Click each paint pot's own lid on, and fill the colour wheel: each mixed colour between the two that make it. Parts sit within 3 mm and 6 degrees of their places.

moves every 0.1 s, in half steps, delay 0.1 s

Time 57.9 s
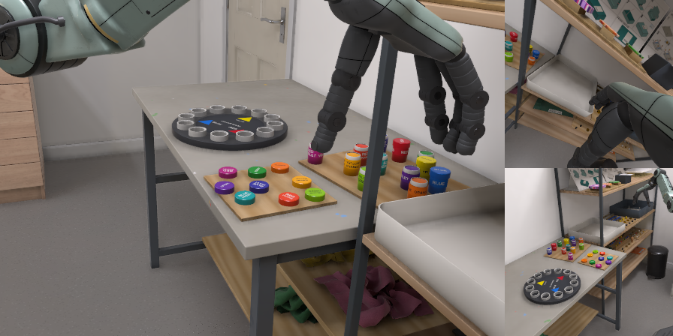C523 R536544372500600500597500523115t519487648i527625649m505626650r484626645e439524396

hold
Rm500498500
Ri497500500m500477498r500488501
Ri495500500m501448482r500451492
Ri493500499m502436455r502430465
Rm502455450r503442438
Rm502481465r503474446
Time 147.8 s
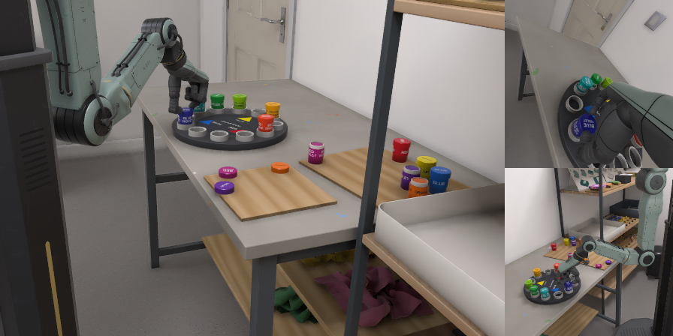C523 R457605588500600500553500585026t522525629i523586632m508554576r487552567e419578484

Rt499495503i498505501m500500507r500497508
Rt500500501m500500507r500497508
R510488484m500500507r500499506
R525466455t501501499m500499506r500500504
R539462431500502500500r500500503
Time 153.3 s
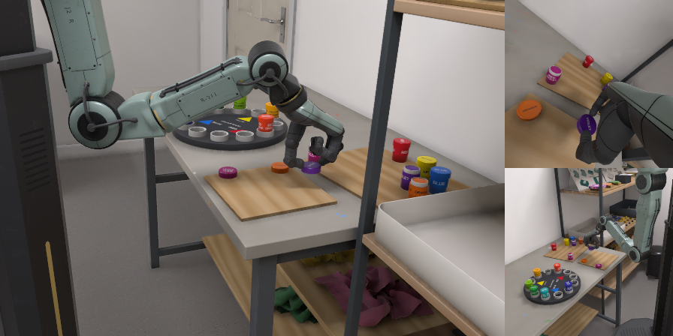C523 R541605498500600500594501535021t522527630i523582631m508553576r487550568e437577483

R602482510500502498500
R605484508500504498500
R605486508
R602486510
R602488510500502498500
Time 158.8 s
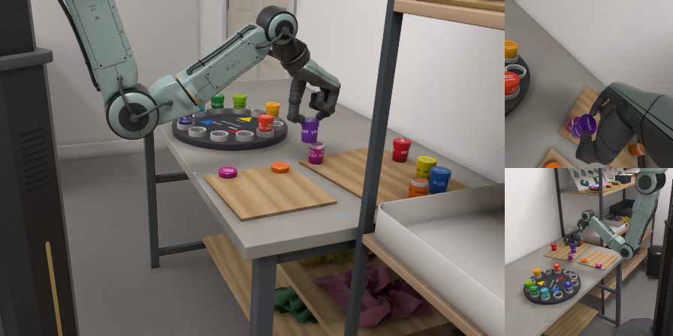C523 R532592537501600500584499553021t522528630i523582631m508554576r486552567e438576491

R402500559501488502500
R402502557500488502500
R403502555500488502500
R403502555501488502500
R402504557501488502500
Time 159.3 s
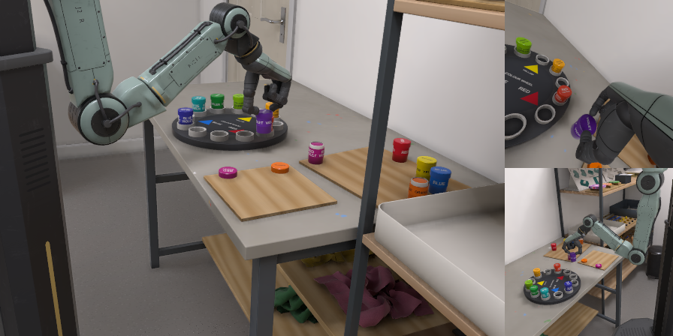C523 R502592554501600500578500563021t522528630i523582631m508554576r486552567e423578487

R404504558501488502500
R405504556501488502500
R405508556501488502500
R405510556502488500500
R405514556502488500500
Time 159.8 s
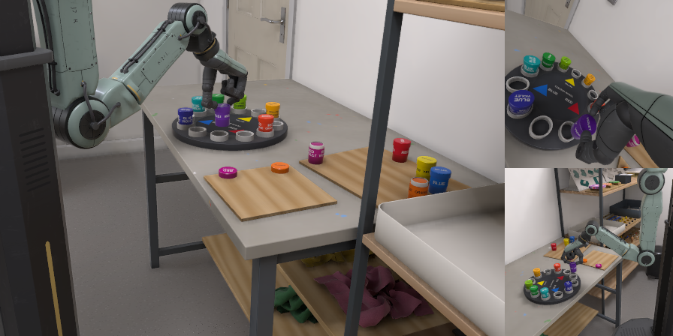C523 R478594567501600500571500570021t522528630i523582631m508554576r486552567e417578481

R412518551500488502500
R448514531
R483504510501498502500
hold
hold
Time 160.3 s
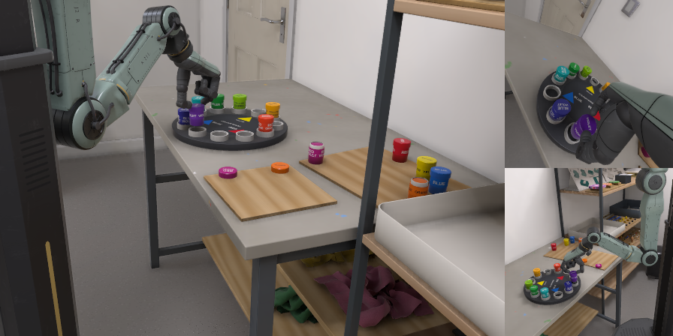C523 R466597574500600500567500574021t522528630i523582631m508554576r486552567e416578479

hold
hold
R502518500
R502534500
R502536500
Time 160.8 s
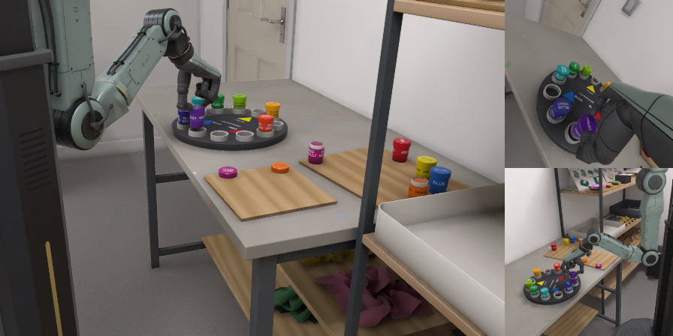C523 R466601574500600500567500574021t522528630i523582631m508554576r486552567e416578478

R502528500
R500516500
R500504500
hold
R500502500
Rt501515494i502486494
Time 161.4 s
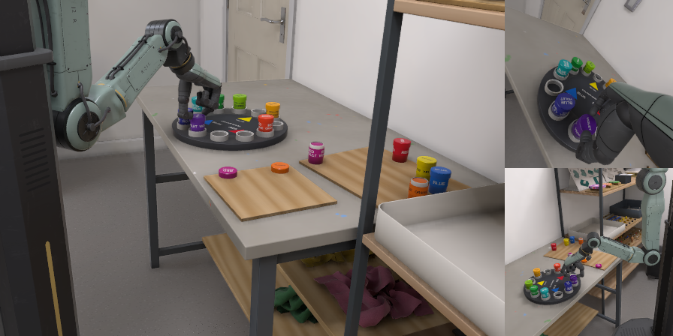C523 R466604574500600500567500574022t522527630i523583631m508554576r486552567e415578476

Rt500505498i501495498
Rt500499500i500501500
hold
Rt500498500i500501500
Rt500498500i500502500
Rt500496500i499504500
Rt499494502i499508500m500499504r500498503
Ri499507501m500499507r500499506
Rt500499501i500504501m500500507r501499506
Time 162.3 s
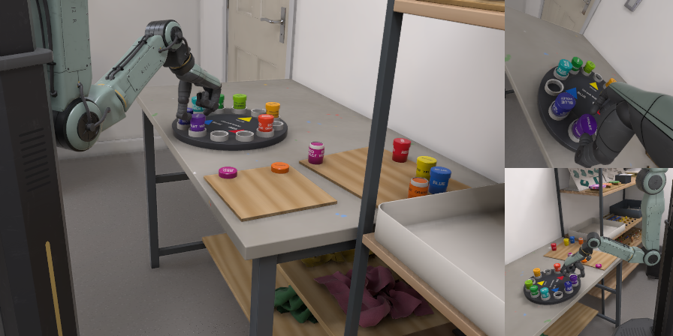C523 R466604574500600500567500574033t521520631i522591632m508553581r486551572e415578476

R503498495500498500500m500500507r501499507
R518484469500490500500i500499500m500500507r500499505
R534470442500484500500r500498505
R540476427500484500500m500500503
R541492423500486500500
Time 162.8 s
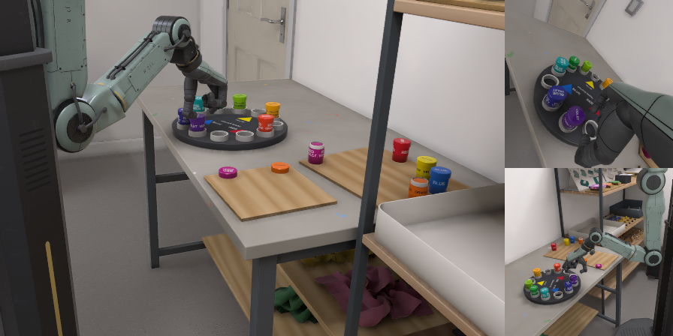C523 R473600563500600500560500580031t522521631i522591632m508553589r486549579e411578474

R538502425500488500500
R534504426498492500500
R532504425498492500500
R529510422498492500500
R527514422498494500500
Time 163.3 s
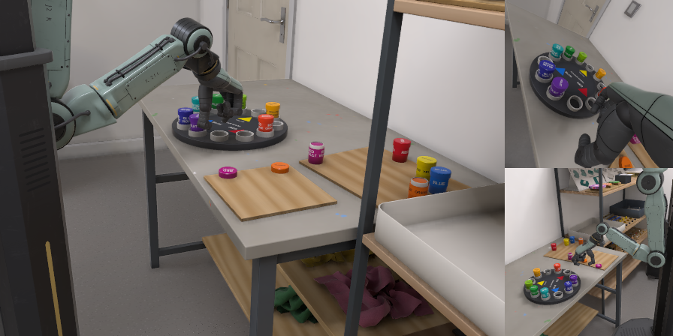C523 R483602540500600501551500586031t521521631i522591632m508553589r487548579e402577474

R525518422498496500500
R521524419498494500500
R519530418498494500500
R517540418498492500500
R514550421498492501500
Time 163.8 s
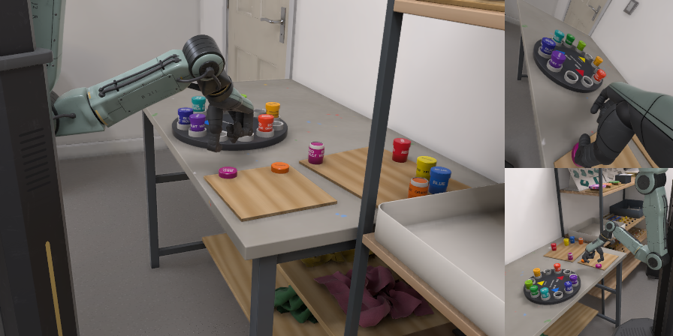C523 R489609520500600501546499589031t521521631i522591632m508553589r487548579e397576481

R508536450498494501500
R502514484
hold
hold
R502518500
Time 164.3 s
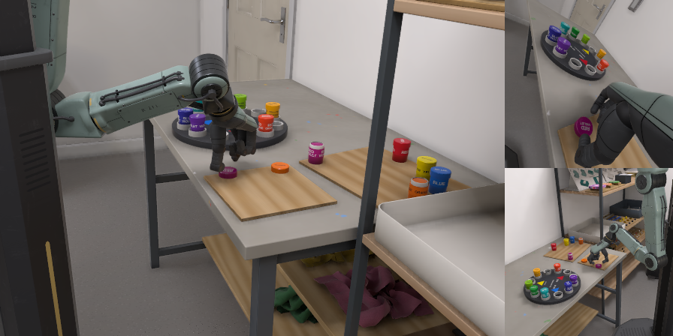C523 R490614514500600500544500590031t521521631i522591632m508553589r487548579e398576483

R502532499
R500522500
hold
hold
hold
Rt501503497i501497498
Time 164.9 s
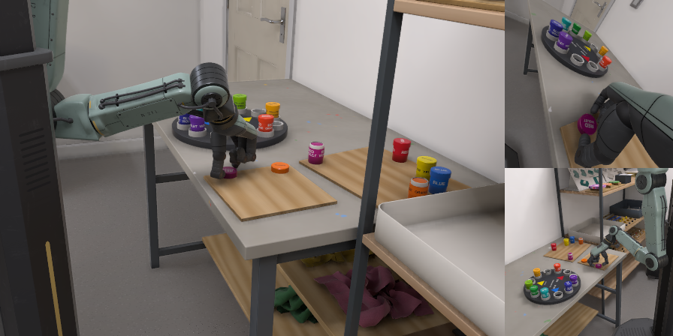C523 R490618514500600500544500590031t521522631i522591632m508553589r487548579e397576483

Rt501505497i501495498
Rt501504498
Rt500503500i500495500
Rt500503500i500495500
Rt500504500i501495500
Rt500502500i500498500
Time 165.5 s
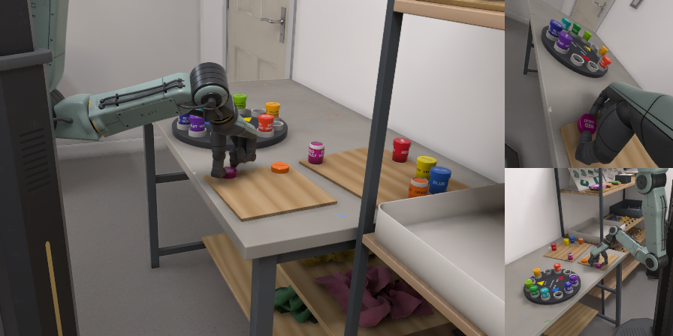C523 R490618514500600500544500590022t522527629i523583630m508553589r487548579e397576483

Rt500505498i501494498m500500499r500500499
Rt501512496i502488495m500500496r500500497
Rt502517494i503483492r500500496
R517490506500506498500m500500496
R547472519499512498500t501518493i503481492m500500496r500500497
R569460531498516500500t501515495i503485494m500500496r500500497
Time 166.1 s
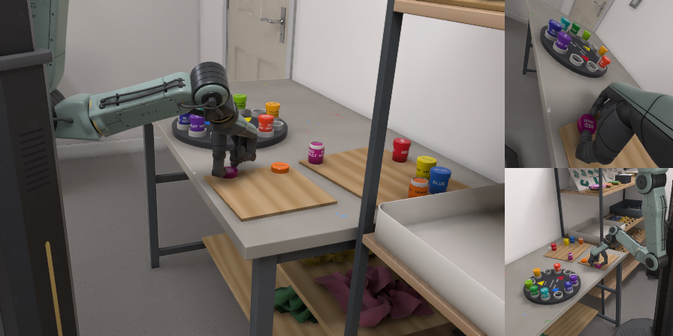C523 R493616515500600500547500589021t523528629i523583630m508553585r487548575e401577482

R578462535500518500500t500510496i502490496m500500496r500500497
R582468536502518500500m500500496r500501497
R582470536502518499500r500501497
R580472535500518498500t501511496i502488496m500500497r500501497
R582474538500518498500t501513495i502486495m500501497r500501497
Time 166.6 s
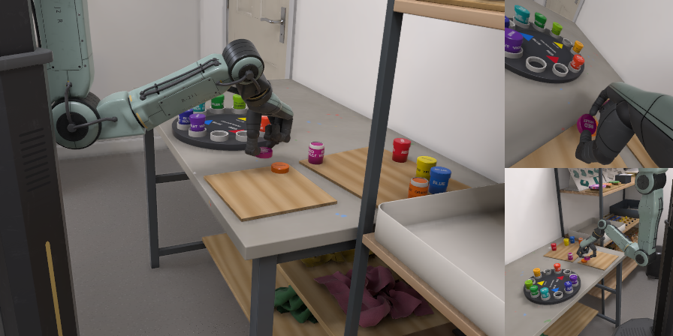C523 R514606525500600500561500579021t523528629i523583631m508553578r487549570e423578484

R583474538500518498500t501515495i502485494r500501498
R582476536500518500500t501517494i503483493r500502499
R582482536500518500500t501519493i503482492r500502499
R582488536500518498500
R563492527501514496500
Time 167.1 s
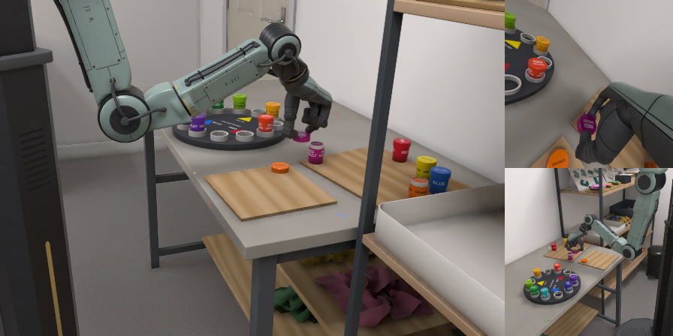C523 R537600536499600499574501568021t522528630i523583631m508554576r487552567e444575491

R528496513
R504500501500502498500
Rt501517493i503483492
Rt500512495i502488495m500501499r500500499
Rt500509496i501491496
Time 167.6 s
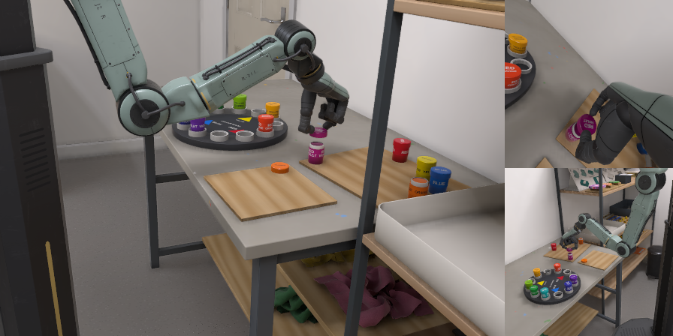C523 R543600538500600500577500564022t522528630i523583631m508554576r487552567e447574492

hold
hold
Rm500499500r500500501
R500502500
R500502500
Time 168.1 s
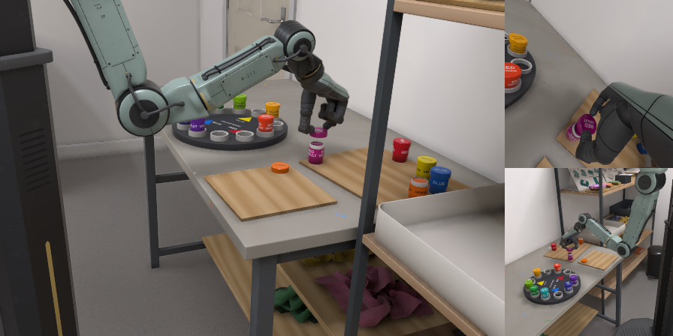C523 R543600538500600500577500564022t522528629i523583631m508554575r487552567e447574492

hold
R500502500
R498520500
R498538500
R498538500
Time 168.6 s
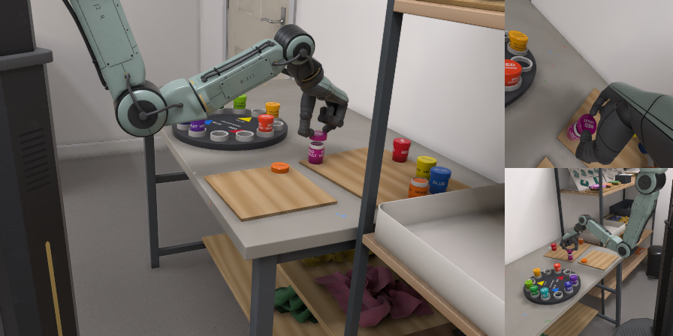C523 R543604538500600500577500564021t522528629i523583631m508554575r487552567e445574491

R498528500
R498524500
R496526499i502489496m500500501
R496534499t500511497i502487496
R496540499t501512497i502486496
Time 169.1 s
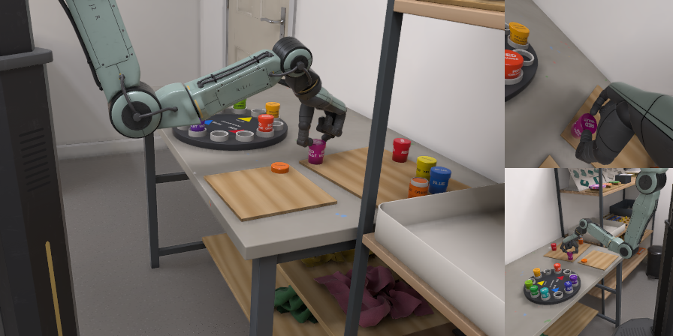C523 R543608538502600501577498564022t522528628i523584629m508554576r487552567e443575491

R496540499t501514497i502484495
R496532499t501516496i503482494
R498502500t501517496i503480494
R500474500
R502470500t502518494
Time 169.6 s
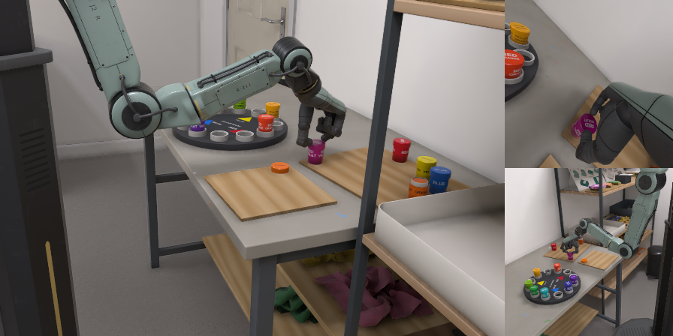C523 R543606538500600500577500564021t522528629i523583631m508554576r487552567e444575491

R500480500t502515495i503486494m500500499
Rt501510496i502490496r500500499
Rt501509496i502491496
Ri501491496
R488496507
